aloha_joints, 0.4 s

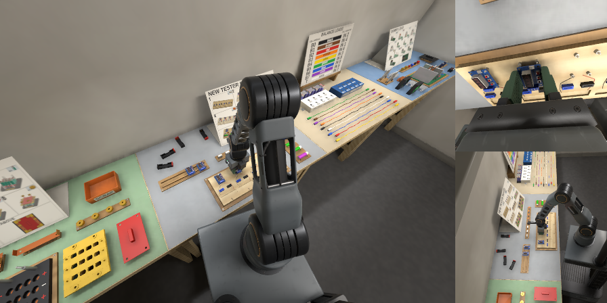R joints 6 31 128 1 21 -19, 405 -37 51, 0 1 -100, 21 -98 0, 36. Torso joints 526. Base. Head -19 53. Camera 10 142 746, 57 -20 -80, -32 -95 0
[0.110, 0.542, 2.233, 0.015, 0.364, -0.337, 0.38, 0.526, 0.000, 0.000, 0.000, -0.329, 0.921]

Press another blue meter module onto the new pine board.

[0.108, 0.568, 2.228, 0.017, 0.343, -0.336, 0.01, 0.526, 0.000, 0.000, 0.000, -0.329, 0.921]
